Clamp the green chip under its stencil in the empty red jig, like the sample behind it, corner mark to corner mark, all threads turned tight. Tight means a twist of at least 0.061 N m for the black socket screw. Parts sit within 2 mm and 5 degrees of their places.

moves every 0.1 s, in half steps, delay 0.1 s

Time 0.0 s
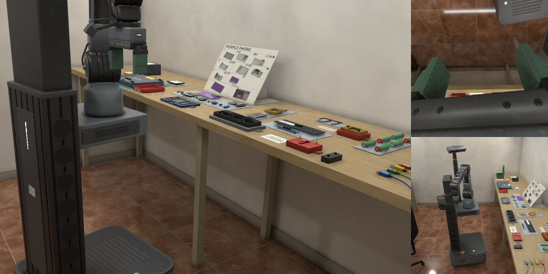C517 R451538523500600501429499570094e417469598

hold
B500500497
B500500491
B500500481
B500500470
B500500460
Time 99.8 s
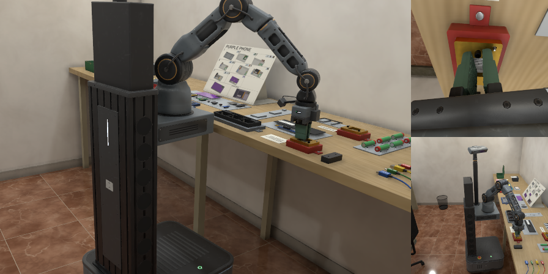C517 R588597578499600500557500582012e528493602

R500498502
hold
hold
hold
R500498498500508500500
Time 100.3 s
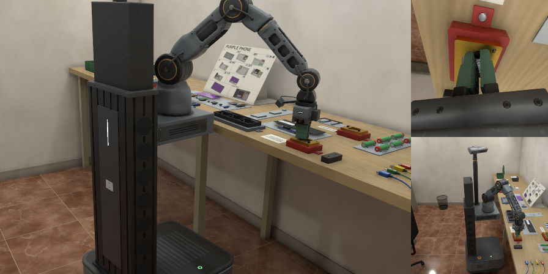C517 R588597579499600500554500584007e528492602

R496500493500546500500
R491500490500590500500
R487498491500612500500
R485498491500618500500
R484498496500618500500
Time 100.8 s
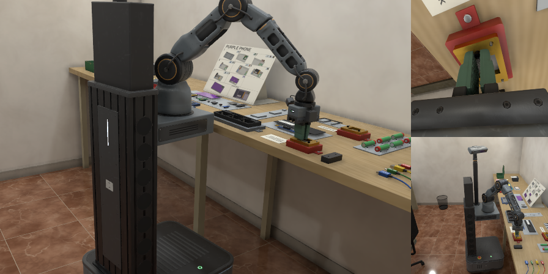C517 R586597577500600500597500526007e527492601

R483498498500618500500
R484498500500618502500
R484498504500620502500
R485498506500620500500
R488498509500618500500
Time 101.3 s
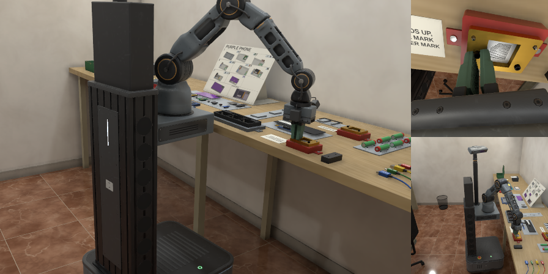C517 R583597578499600500569501428007e525490602

R490498511500618500500
R493498512500614502500
R494498510500588502500
R497498505500556500510
R497498503500528500505
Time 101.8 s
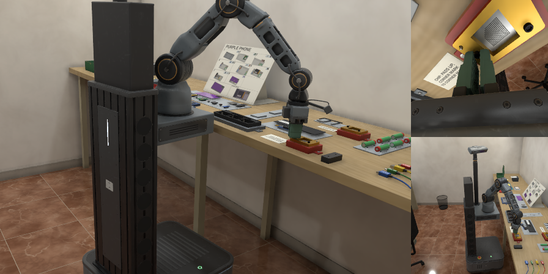C517 R582597581499600500493500400007e524489603

hold
hold
R500500500500492500500
R501502496500452500500
R501500489500410500500
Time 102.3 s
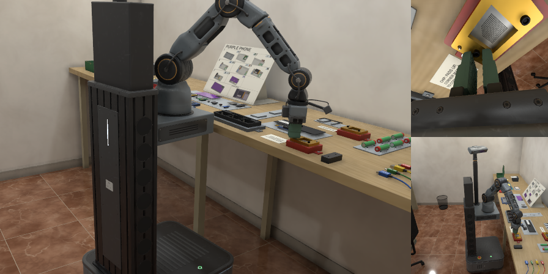C517 R582597580499600500502500400012e524489603

R503500487500388500500
R505500486500384500500
R509500487500382500500
R512500491500382500500
R513500495500382500500
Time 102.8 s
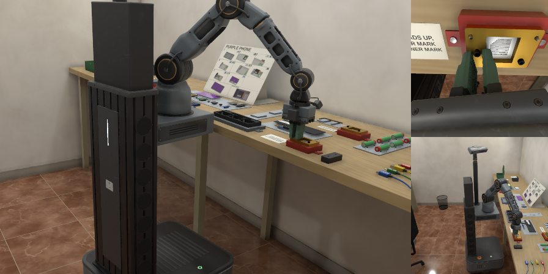C517 R583597577499600500587501451012e525490601

R514500497500382500500
R515500500500382500500
R513500503500384500500
R514500505500384500500
R512500507500388500500
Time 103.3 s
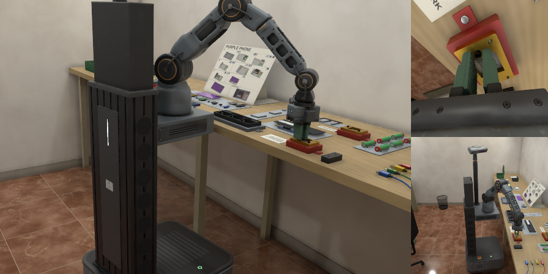C517 R587597577499600500586500552012e527492601

R508500508500414500500
R503500505500444500500
R500500502500474500500
R500500500500492500500
hold
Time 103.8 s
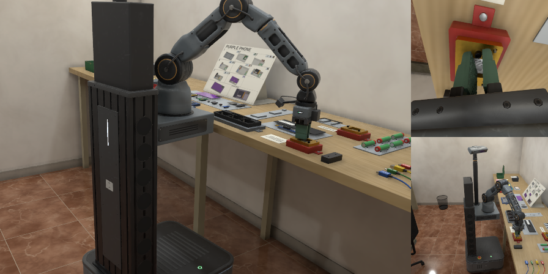C517 R588597578499600501554500584012e528493602

hold
R500498500500500500488
hold
hold
hold
hold
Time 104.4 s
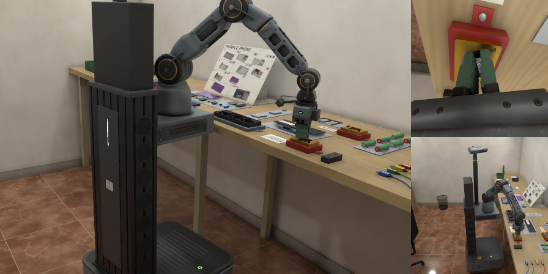C517 R588597579499600501554500584007e528492602

R500500498
R497500497498526500500
R494500491498570500500
R489500490500604500500
R485500491500616500500
R484500494500618500500
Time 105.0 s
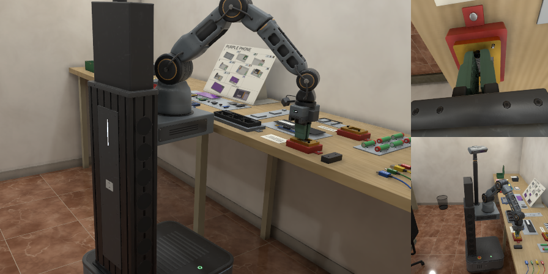C517 R587597578499600500589500545007e527492601

R484500496500618500500
R484500500500618500500
R484500504500618500500
R485500506500618502500
R488500509500618502500
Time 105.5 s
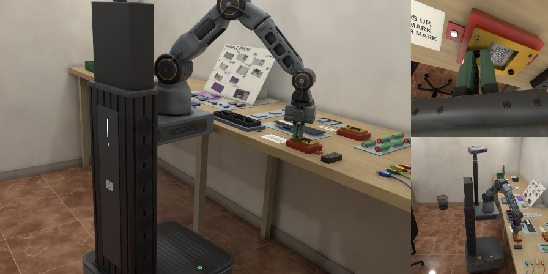C517 R583597578500600500583500444007e525490602

R488500511500618502500
R491500513500618500500
R495500512500600500500
R496500507500570502500
R497500505500540502510
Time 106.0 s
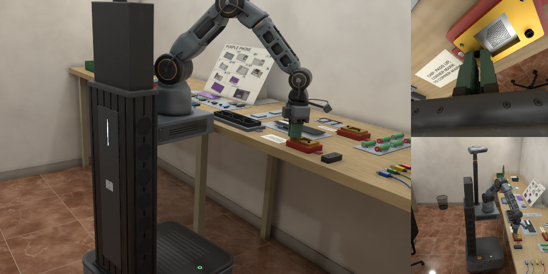C517 R582597581500600500500500400007e524489603

R496500501500516502505
hold
R498500500
R501500498500474500500
R502500491500430500500
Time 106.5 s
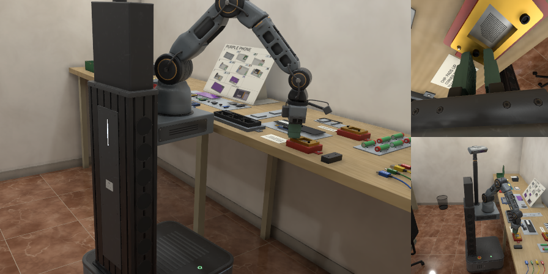C517 R581597581499600500490500400012e524489603

R503500487500396500500
R505500486500384500500
R507500488500382500500
R510500489500382500500
R513500493500382500500
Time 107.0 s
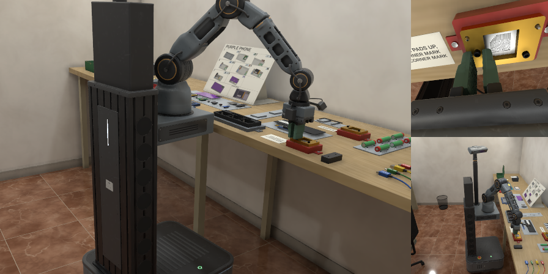C517 R583597578499600500575501434012e525490602

R513500495500382500500
R514500498500384500500
R513500503500384500500
R514500505500382500500
R512500507500382500500
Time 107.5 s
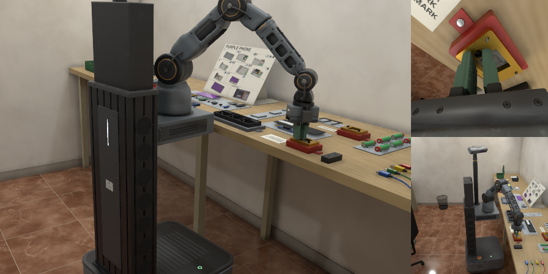C517 R586597577499600500595501532012e527492601

R510500506500400500500
R508500506500430500500
R503500503500460500488
hold
R500498500500496500500
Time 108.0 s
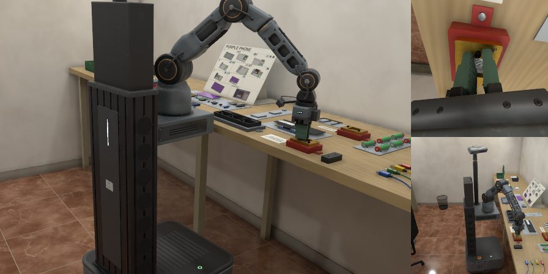C517 R588597579499600500554500584012e528492602

hold
hold
hold
R497498495500526500500
R494498491500572500500
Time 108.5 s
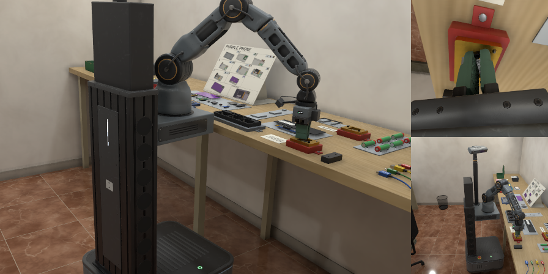C517 R588597579499600500559500581007e528492602

R489498490500606500500
R487498491500616500500
R484498494500618500500
R484498496500620500500
R483498498500620502500
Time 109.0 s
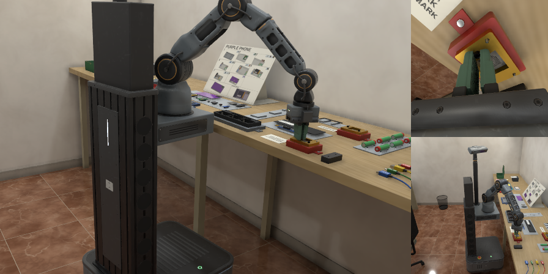C517 R585597577500600500600500494007e526491601

R484498502500618502500
R485498506500618500500
R485498508498620500500
R488498509500620502500
R491498513500620502500
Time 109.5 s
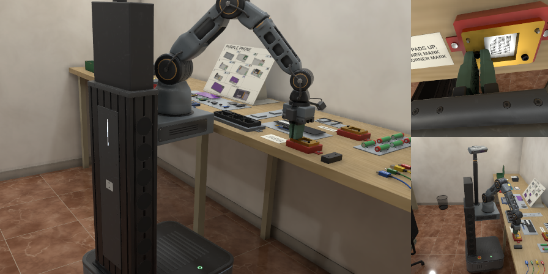C517 R582597579499600500544500410007e525489602

R493498512500602500500
R496498507500572500500
R497498505500542500500
hold
R496498501
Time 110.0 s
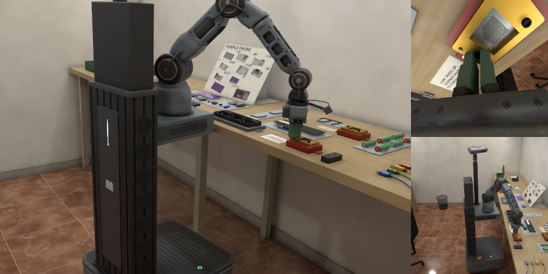C517 R582597581499600500489500401007e524489603

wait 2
R496498499500502502510
R496498499500502502505
hold
R496498499500500500500
hold
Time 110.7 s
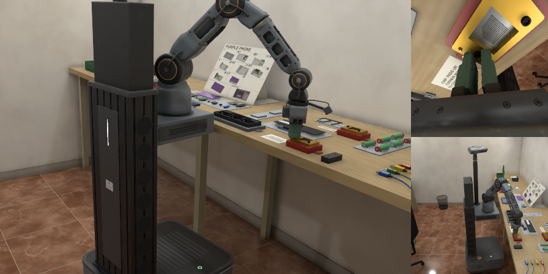C517 R581597581499600500489500401016e524489603

hold
R501500498500476500500
R500500492500430500500
R503500487500396500500
R505500486500384500500
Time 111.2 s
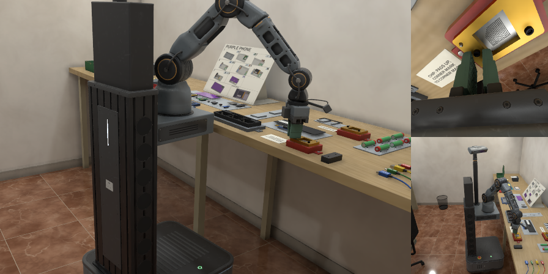C517 R582597579499600500531500405012e524489603

R507500488500382500500
R510500489500382500500
R513500493500382500500
R514500497500384500500
R514500498500384500500
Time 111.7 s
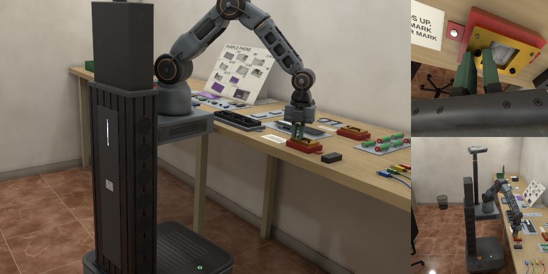C517 R584597577499600500598501480012e526491601

R515500500500382500500
R514500505500382500500
R512500507500382500500
R510500508500400500500
R507500504500430500500
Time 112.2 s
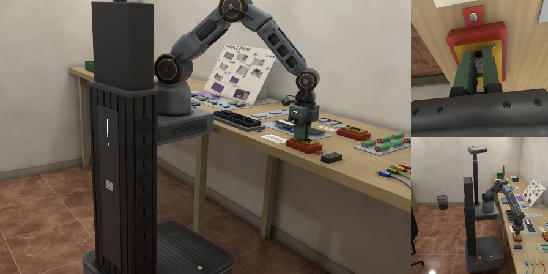C517 R588597578499600501568500573012e528492602

R503500503500460500488
hold
hold
hold
hold
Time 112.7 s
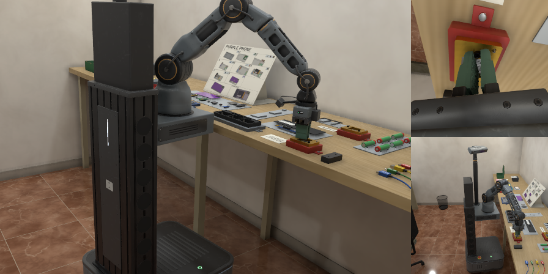C517 R588597579499600501554500584007e528493602

hold
R497498497498526500500
R492498492498570500500
R489498490500604500500
R485498491500616500500
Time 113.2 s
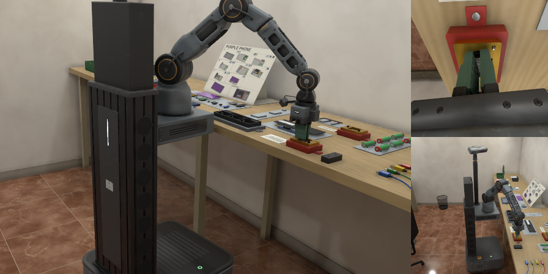C517 R587597578499600500584500554007e527492601

R484498494500618500500
R483498496500618500500
R484498500500618500500
R484498502500618502500
R485498506500618502500
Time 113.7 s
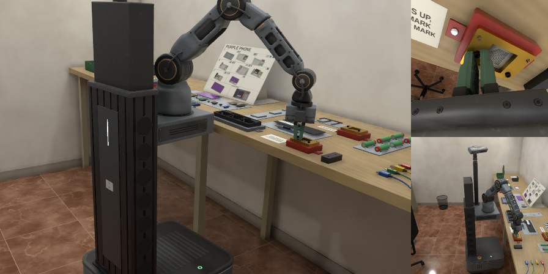C517 R584597578499600500588501453007e525490602

R485498508500618500500
R488498509500618500500
R491498513500618500500
R492498510500600502500
R496498507500570502500
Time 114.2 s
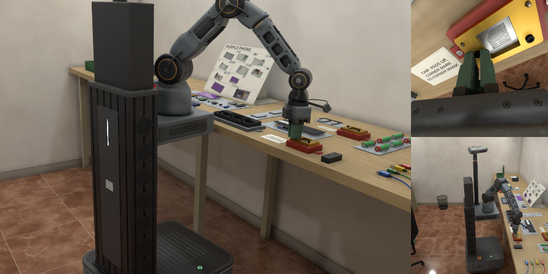C517 R582597580499600500507500400007e524489603

R497498503500540502510
R496498501500518500505
hold
hold
hold
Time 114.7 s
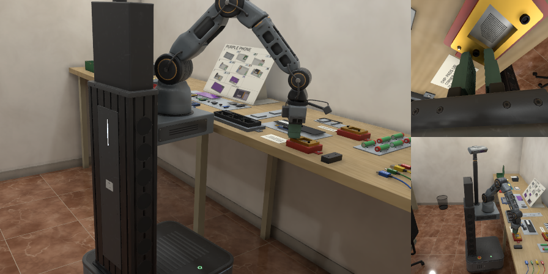C517 R581597581499600500488500401012e524489603

R500500502
R500500498500474500500
R502500491500430500500
R503500487500396502500
R505500486500384502500
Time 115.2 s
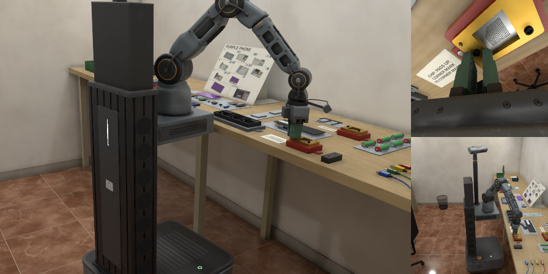C517 R582597579499600500531501405012e524489602

R507500488500382500500
R510500489500382500500
R513500493500382500500
R514500497500384500500
R514500498500384500500
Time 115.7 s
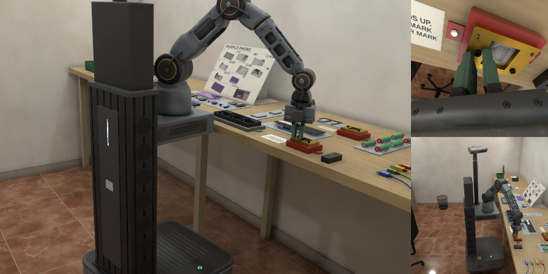C517 R584597577499600500598501480012e526491601

R515500500500382500500
R513500503500382500500
R512500507500382500500
R510500508500400500500
R508500506500430500500
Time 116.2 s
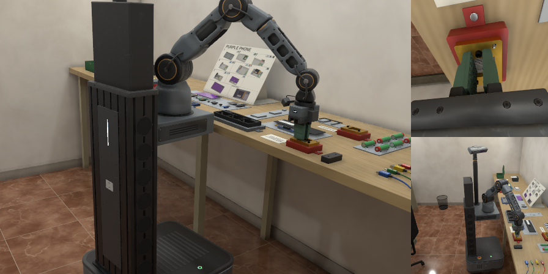C517 R588597578499600500568501573012e527492602

R503500503500460500500
hold
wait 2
R500500500500500500488
hold
hold
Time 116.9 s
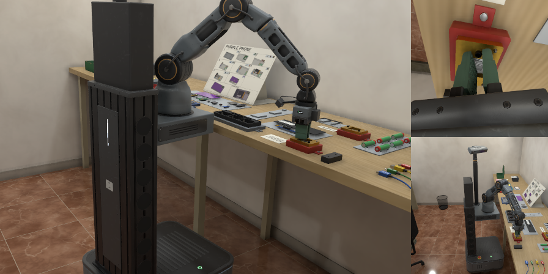C517 R588597578499600500554500584012e528492602

hold
hold
hold
R497498497500526500500
R492498492500570500500
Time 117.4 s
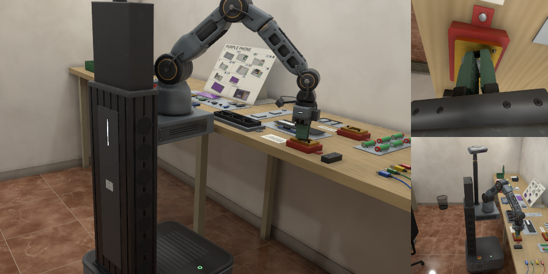C517 R588597579499600500559500581007e528492602

R489498490500604500500
R485498491500616500500
R484498494500618500500
R483498496500620502500
R483498498500620502500
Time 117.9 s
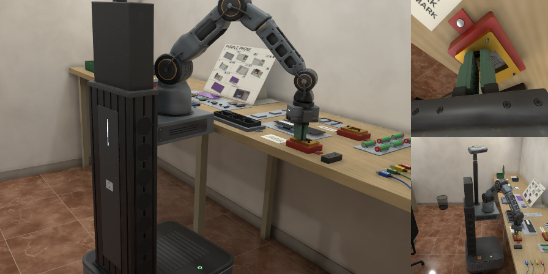C517 R585597577500600500600500494007e526491601

R484498502500618500500
R485498506500618500500
R485498508500618500500
R488498509500618502500
R490498511500620502500
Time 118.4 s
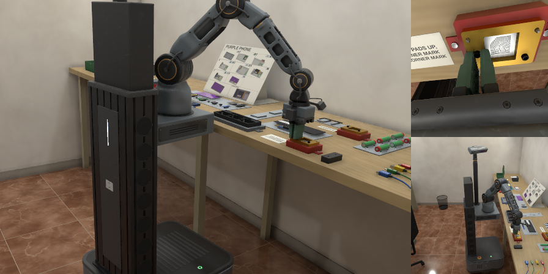C517 R582597579499600500544500410007e525489602

R492498510500602502500
R496498507500572500500
R495498503500540500510
R496498501500518500505
hold
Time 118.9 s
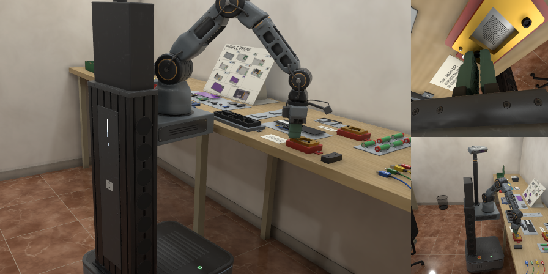C517 R582597581499600500489500401007e524489603

hold
hold
hold
R500500498500474500500
R500500494500430500500
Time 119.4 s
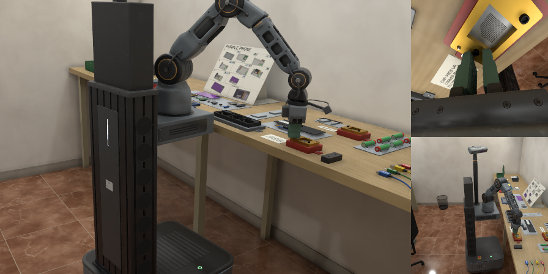C517 R581597581499600500495500400012e524489603

R503500489500396500500
R505500486500384502500
R507500486500382500500
R512500489500384500500
R513500493500384500500
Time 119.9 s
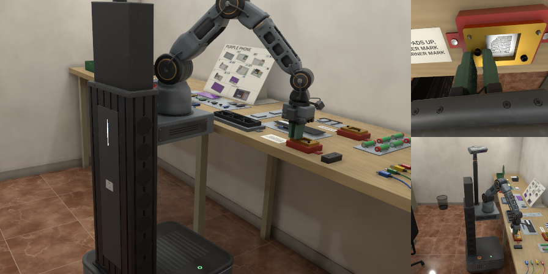C517 R583597577499600500581501442012e525490602

R514500497500382500500
R514500498500382500500
R513500501500382500500
R513500503500382500500
R512500507500382500500
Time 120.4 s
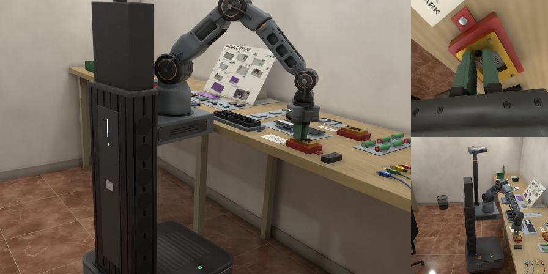C517 R586597577499600500590501543012e527492601

R510500508500400500500
R508500506500430500500
R503500503500462500488
R500500502500484500500
hold
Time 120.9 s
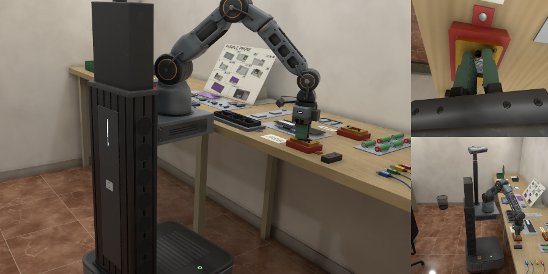C517 R588597579499600500554500584012e528492602

hold
hold
hold
R497500495500526500500
R494500491500570500500
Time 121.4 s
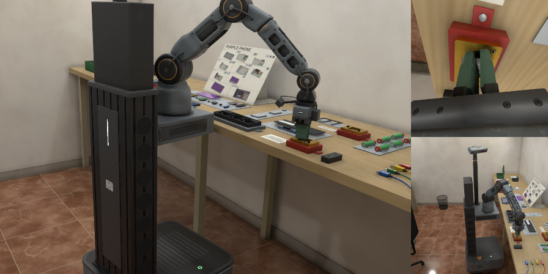C517 R588597579499600500559500581007e528492602

R489500488500604500500
R485498489500618500500
R483498492498620500500
R483498496498618500500
R483498498500618500500
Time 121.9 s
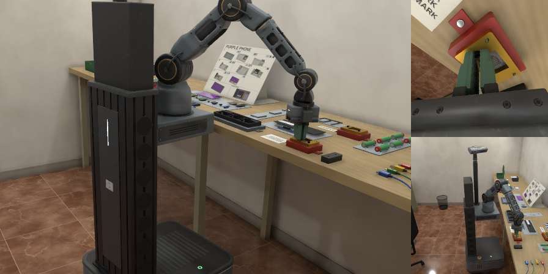C517 R585597577500600500600500494007e526491601

R482498503500620502500
R484498504500620502500
R485498508500618502500
R488498509500618500500
R490498511500620500500
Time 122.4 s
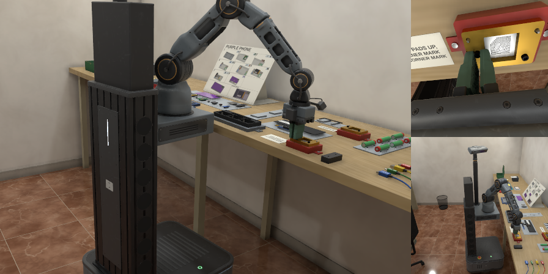C517 R582597579499600500544500410007e525489602

R492498510500604500500
R494498508500572502500
R495498505500540502500
R494498501500518502500
hold
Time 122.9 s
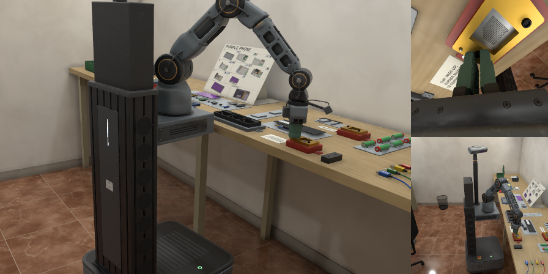C517 R582597581499600500489500401007e524489603

hold
R494498500500502500510
R494498500500502500505
hold
R494498500500500502500
R500500500500492502500
